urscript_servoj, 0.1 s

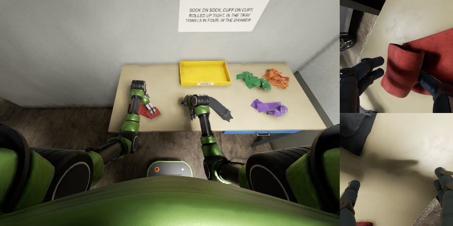R joints -8 1 103 16 -67 156, 523 -131 877, 0 0 -100, -86 -51 0, 126, tips 0 -75 145, 12 74 147, -12 74 147. L joints -4 18 77 -2 -94 -135, 518 136 860, -46 -40 -79, 60 52 -61, 43, tips 0 31 145, 12 -30 147, -12 -29 147. Torso joints 688. Base. Head 0 63. Camera 97 0 1674, 45 0 -89, 0 -100 0
servoj([-0.1393, 0.0127, 1.8012, 0.2771, -1.1668, 2.7177]) # right
rq_move(0) # right
set_thumb([0.000, -0.075, 0.145]) # right
set_index([0.012, 0.074, 0.147]) # right
set_middle([-0.012, 0.074, 0.147]) # right
servoj([-0.0658, 0.3202, 1.3465, -0.0308, -1.6385, -2.3627]) # left
rq_move(168) # left
set_thumb([0.000, 0.031, 0.145]) # left
set_index([0.012, -0.030, 0.147]) # left
set_middle([-0.012, -0.029, 0.147]) # left
set_torso([0.688])
set_base([0.000, 0.000, 0.0000])
set_head([0.0002, 1.0996])

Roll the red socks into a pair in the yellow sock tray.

set_thumb([0.000, -0.075, 0.146]) # right
set_middle([-0.012, 0.074, 0.146]) # right
servoj([-0.1152, 0.2516, 1.4745, -0.1506, -1.5812, -2.3228]) # left
rq_move(170) # left
set_thumb([0.000, 0.030, 0.146]) # left
set_index([0.012, -0.030, 0.146]) # left
set_middle([-0.012, -0.029, 0.146]) # left
set_base([0.000, 0.000, -0.0001])
set_head([0.0013, 1.0991])
